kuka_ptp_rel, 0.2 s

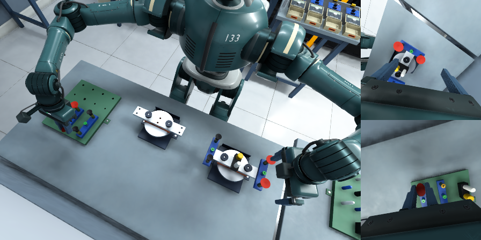R joints 82 61 -82 91 -101 79 31, 535 -360 109, 24 0 -97, 0 -100 0, 21. L joints 93 70 -76 108 -83 107 -31, 407 346 216, -1 1 -100, 94 33 -1, 110. Torso joints 403. Base. Camera 629 108 757, -44 -15 -89, -43 90 6

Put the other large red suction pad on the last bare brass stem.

R: PTP_REL {A1 -0.52, A2 4.79, A3 1.00, A4 -0.57, A5 1.48, A6 -0.38, A7 -5.45}
R: GRIP(19.8)
